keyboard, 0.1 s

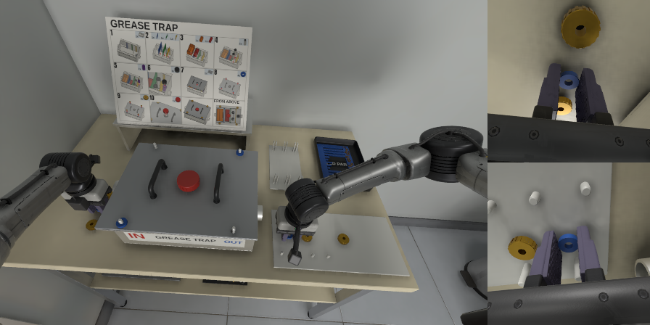R 161 588 264, 0 100 0, -100 0 4, 21. L -388 591 335, 0 100 0, 100 0 -4, 21. Base. Camera 615, 4 75 66, 100 -6 0

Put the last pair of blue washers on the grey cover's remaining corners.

R> r20 w1 x21 L> r23 x21
